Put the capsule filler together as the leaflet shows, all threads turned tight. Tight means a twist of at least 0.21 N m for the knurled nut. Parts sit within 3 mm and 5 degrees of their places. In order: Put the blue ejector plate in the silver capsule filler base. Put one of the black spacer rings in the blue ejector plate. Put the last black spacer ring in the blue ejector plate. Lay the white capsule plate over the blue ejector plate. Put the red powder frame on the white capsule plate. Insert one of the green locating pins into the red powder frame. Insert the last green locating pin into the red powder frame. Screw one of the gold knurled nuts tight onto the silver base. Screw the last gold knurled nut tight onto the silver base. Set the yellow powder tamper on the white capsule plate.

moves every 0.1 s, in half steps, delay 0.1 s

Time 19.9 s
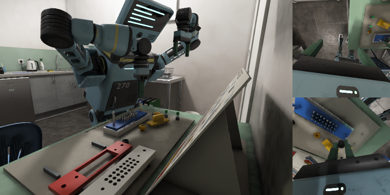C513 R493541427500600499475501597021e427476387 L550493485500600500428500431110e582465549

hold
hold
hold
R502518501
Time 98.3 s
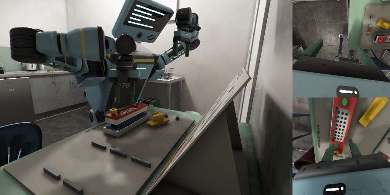C513 R479542400499600499600501498046e404490384 L550493485500600500428500431110e582465550

R529502529501408498500
R529502531500408500500e537494496
R527502530498408499500e538492498
R527502530500408500500e537500496
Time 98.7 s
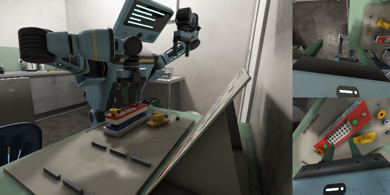C513 R486543407500600500578500562046e411490383 L550493485500600500428500431110e582465550

R527502528500410500500e538504496
R529504529500408500500e540498499
R529504529500408500500
R527502528500408500500
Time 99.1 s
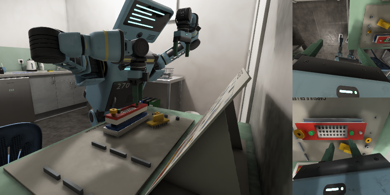C513 R492544413500600500521500598046e420490382 L550493485500600500428500431110e582465550

R527502528500408500500
R527502528500408500500e539506501
R525502528500410500500e537504502
R523504527500408500500e536502504
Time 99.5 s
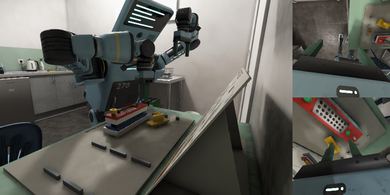C513 R498544419500600500455500589046e429491382 L550493485500600500428500431110e582465550

R524504525500408500500
R524504525500408500500
R529508531500408500500
R534510534500408500500e549508510
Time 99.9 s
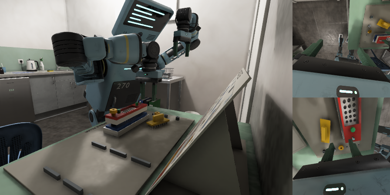C513 R503545425500600500409500541046e437493383 L550493485500600500428500431110e582465550

R534516534500408500500
R528524533500408500500
R527536530500408500500
R528544527500412500500
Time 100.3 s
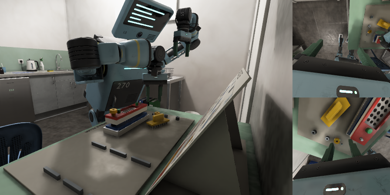C513 R509548432499600500402499483046e447496385 L550493485500600500428500431110e582464550

R523546523500424500500e531522509
R517540519500442500500e526516510
R509522511500468500500
hold
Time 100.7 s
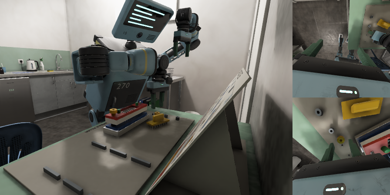C513 R514558437499600500428499431046e455502387 L550493485500600500428500431110e582465550

R500502500501498498500
hold
hold
R500516500
